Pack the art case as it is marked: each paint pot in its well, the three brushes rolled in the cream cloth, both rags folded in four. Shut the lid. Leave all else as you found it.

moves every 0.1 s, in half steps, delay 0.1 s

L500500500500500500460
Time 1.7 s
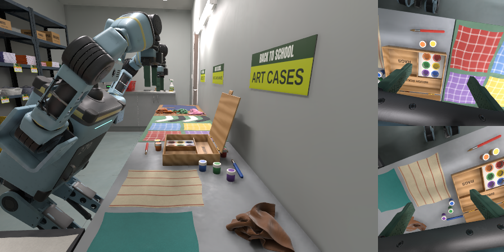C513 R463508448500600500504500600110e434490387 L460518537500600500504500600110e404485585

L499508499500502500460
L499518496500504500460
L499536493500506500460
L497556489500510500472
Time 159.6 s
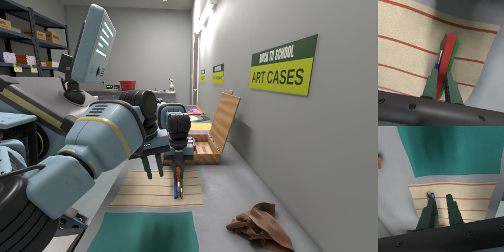C513 R476569381514597520403518484022e438548307 L491595425500600501600500507015e458537493

L499508499
L499510499
L500512500
L500510500
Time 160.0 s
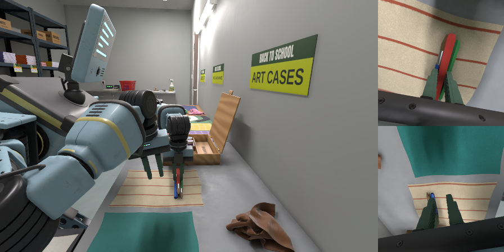C513 R476569381514597520403518484022e438548307 L491597425500600501600500507015e458538494

L500500500
hold
hold
hold
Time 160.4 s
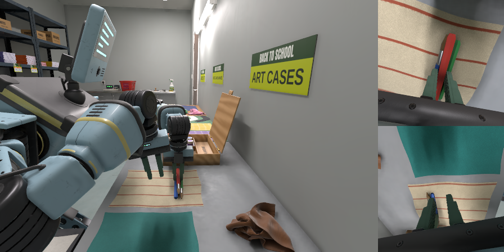C513 R476569381514597520403518484022e438548307 L491597425500600501600500507015e458538494

hold
hold
L500500500500500500510
L500500500500500500509
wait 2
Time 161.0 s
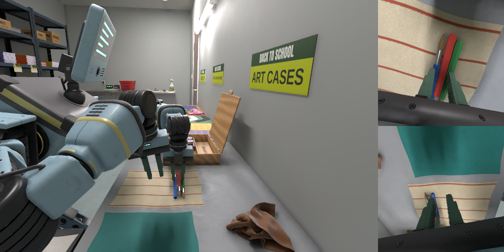C513 R476569381514597520403518484022e438548307 L491597425500600501600500507024e458538494

hold
hold
L501490501500500500518
L503478503
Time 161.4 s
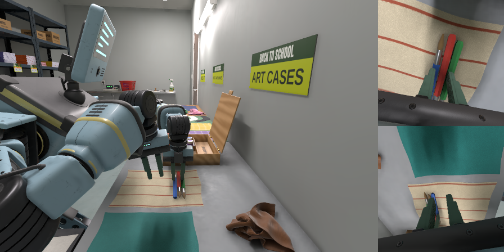C513 R476569381514597520403518484022e438548307 L491596425500600501600500507024e458538494

L510470510
L520468520
L534478534
L546490545499502501500
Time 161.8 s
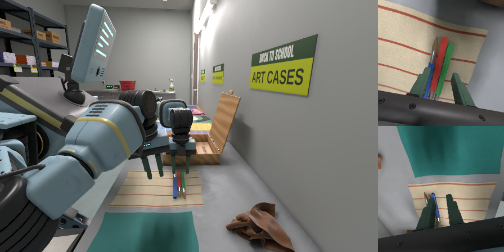C513 R476569381514597520403518484022e438548307 L494590428500600500600500507042e458536495

L550498549
L549500545499500499500
L537502534
L523502522e499496507
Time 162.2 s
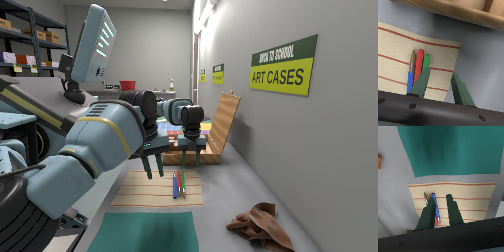C513 R476569381514597520403518484022e438548307 L505590438500600499600500507042e458537498

L510500510
L503498503
hold
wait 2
R497500503501498501500
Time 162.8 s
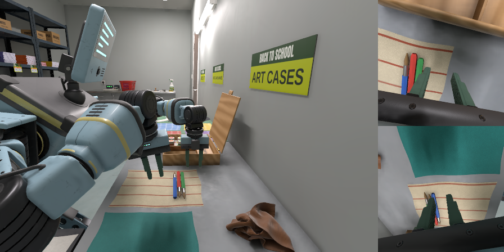C513 R476569381514597520403518484022e438548307 L507590440500600500600500507042e457536499

R493500507503494503500
R490502513506488503500
R486502517509482503500e494498494
R482500521511480506500e494494494
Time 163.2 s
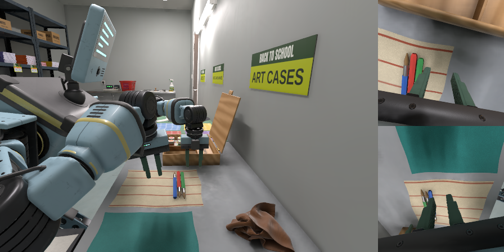C513 R474570383511597524404517478022e438549307 L507590440500600500600500507042e457536499

R478498526514476505500e493496493
R473498530517472505500e493500493
R469496534521468507500e493500493
R466492537524466507500e493500493
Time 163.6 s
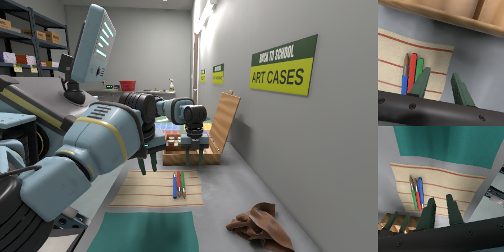C513 R469569389501593536409516461022e437548306 L507590440500600500600500507042e457536499

R464484540528466505500e493496496 L500500500
R461480543533464504500e491494494
R461474543538464504500e490496493
R461468543541468504500e490498493
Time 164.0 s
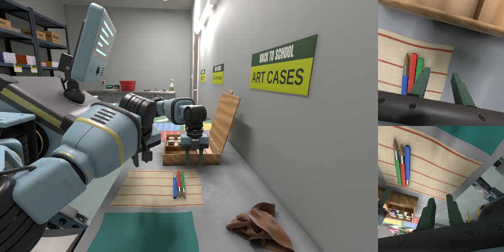C513 R460566398486583554422524443022e435547304 L507590440500600500600500507042e457536499

R464458543545470502500e487498487
R469452543549474498500e489496492
R475444540554478497500e486500489
R482436536555484495500e484500487
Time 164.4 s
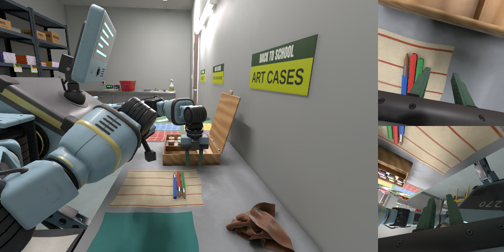C513 R453556408471559575435545439022e433546302 L507590440500600500600500507042e457536499

R493434533554492494500e487498490
R506430528555500492500e484498487
R517430520555506489500e484496490
R530430512552514489500e484496490
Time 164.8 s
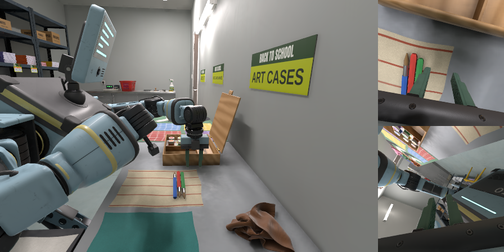C513 R453541414470526592440570461022e430546300 L507590440500600500600500507042e457536499

R544436507548522488500e484500490
R554446499542530488500e484502490
R565454491537536491500e483498489
R573466482530542493500e481502487
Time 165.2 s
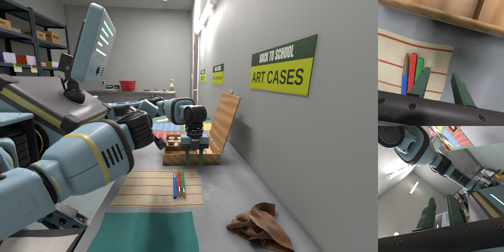C513 R463528415490494599443582499022e426545298 L507590440500600500600500507042e457536499

R579478476521544493500e481502487
R582494471513546496500e483500489
R582508465504548496500e484496493
R577524461497546500500e484498493
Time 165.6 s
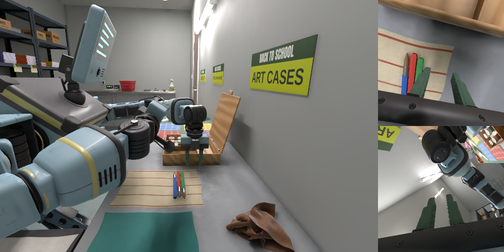C513 R481525409523481596451583528022e423545296 L507590440500600500600500507042e457536499

R572536458492544503500e483500489
R565550457484540504500e484500490
R556556457479536507500
R545560457476532510500
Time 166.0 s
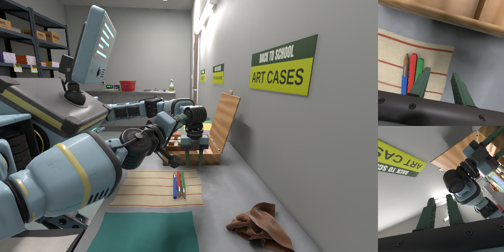C513 R496533400552490585460585535022e419545294 L507590440500600500600500507042e458537499

R535568459473526513500e487500496
R525568460472522512500e486500492
R515572464472516514500e489498494
R508568466473512516500e489500494
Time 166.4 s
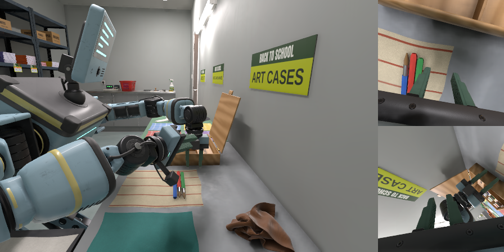C513 R503549391567512573457587524022e416545292 L507590440500600500600500507042e457536499

R500560469473506513500e487502496
R494560475475504514500e491500494
R491556477478502514500e491500497
R487548482482500513500e493500496
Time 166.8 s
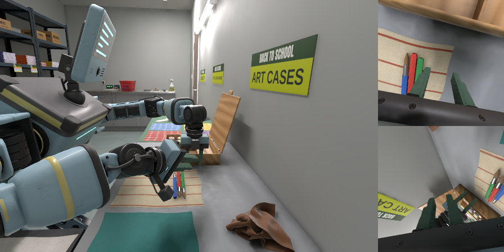C513 R503563385567533566448585509022e414545291 L507590440500600500600500507042e457536499

R487540485485498510500e493500499
R487532487486498509500e496502499
R490526490489498509500
R491520494493498507500
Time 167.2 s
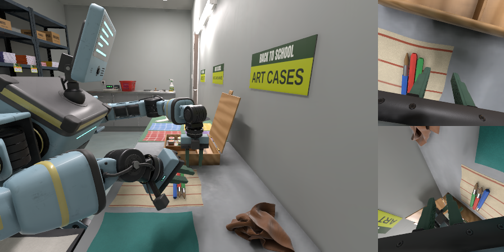C513 R500571382563546562442581499022e412545291 L507590440500600500600500507042e457536499

R496512496496498504500
R497506497
hold
hold
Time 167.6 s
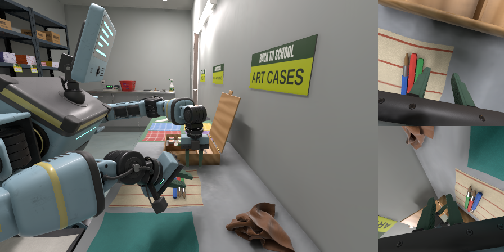C513 R499573381561549562440580496022e412545291 L507590440500600500600500507042e457536499

hold
R501502504497500503520
R503506508494502509500
R506510514492504514500
R510514518489506520500
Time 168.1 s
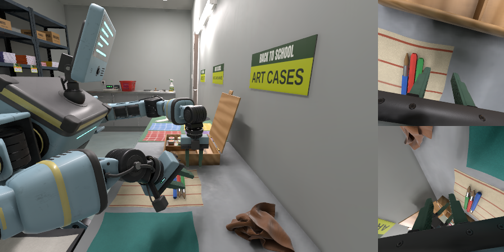C513 R499574382560552560438578495039e414545291 L507590440500600500600500507042e457536499

R512516522486506523500
R512516522486506523500
R512516522486508523500
R510516524485508524500
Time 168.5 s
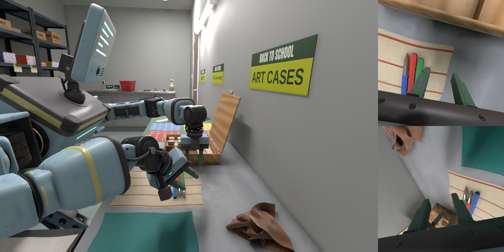C513 R501577386553567552426566491042e424542297 L507590440500600500600500507042e457536499

R509516523485506524500e551476539 Le500498500
R509518523488506524500
R509516523488506524500
R509516523485506524500
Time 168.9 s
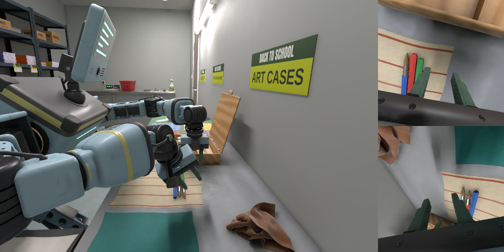C513 R503581391542581541414550489042e436538305 L507590440500600500600500507042e457536499

R510516521485506524500
R510516521486506523500
R509514523486508523500
R507514521486508523500
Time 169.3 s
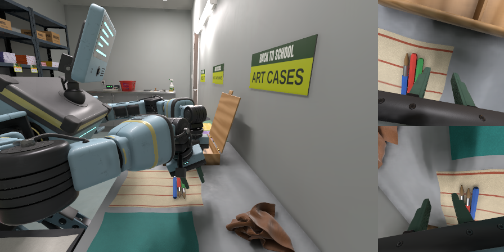C513 R505585396528591530406532488042e446535316 L507590440500600500600500507042e457536499

R509514523486506523500
R509514523485506524500e535488562 Le500500500
R507512521486506523500e532490562
R506510520489506520500e528498555
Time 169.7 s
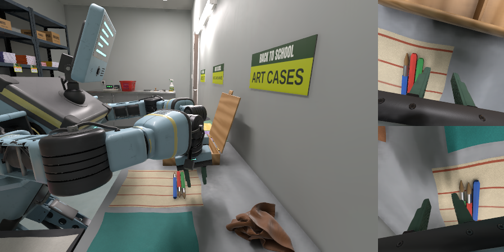C513 R507588401511598518401513490042e454533329 L507590440500600500600500507042e457536499

R503510514490504516500e520502542
R502506510493502510500e513500530
Re506498514
R501500501
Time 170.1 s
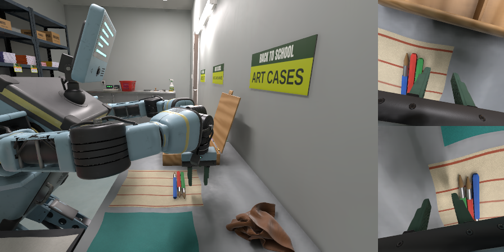C513 R508589404500599511400500493042e459533339 L507590440500600500600500507042e457536499

hold
hold
R500506497499500501496 L500506500500500500496
R499512496496500501500 L499512501
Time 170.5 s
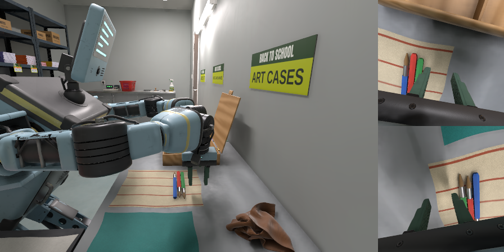C513 R508590404499599510400500493042e459533339 L507590440500600500600500507042e457536499

R494520494493500499496 L497520503500500500496
R493526493491500497500 L496526504
R493528490492500500500 L496530504
R494528492492500500500 L496528504
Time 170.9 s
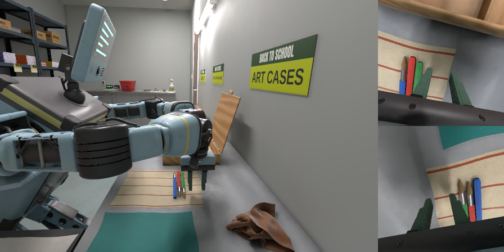C513 R507594403500600505400500493034e459534339 L506595441500600500600500507034e458538500

R494524494492500500500 L497522503
R494514497494500500500 L499514501
R497506497 L499506501500500500497
hold
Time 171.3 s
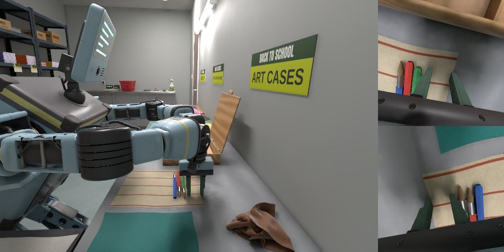C513 R506598402500600500400500493034e460535340 L506599441500600500600500507034e458541502

L500500500
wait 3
R500502500
R500504500 L500504500
R500506500 L500506500
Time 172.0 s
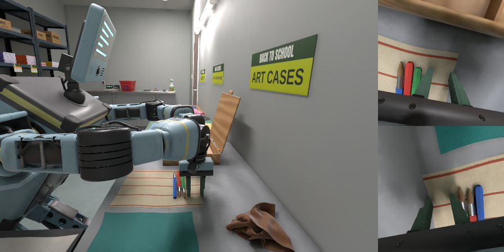C513 R506599402500600500400500493034e459535340 L506599441500600500600500507031e458541502

R500506500 L500508500
R500506500
R500504500500500500497
R500504500500500500496
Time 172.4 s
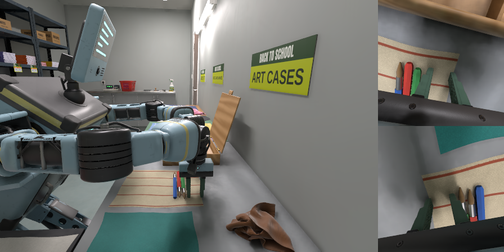C513 R506600402500600500400500493034e460536340 L506600441500600500600500507031e458541502

R500504500500500500509
hold
hold
hold
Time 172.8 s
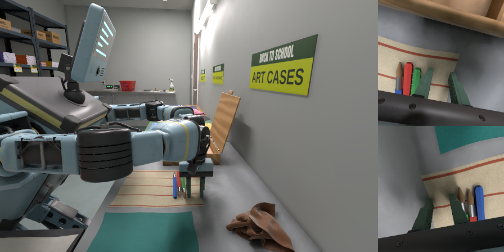C513 R506600402500600500400500493032e460536340 L506600441500600500600500507031e458541502

hold
L500504500
R500506500 L500506500
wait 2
R500508500500500500494 L500506500501500501495
hold
L500508500500500500497
L500508500500500500490
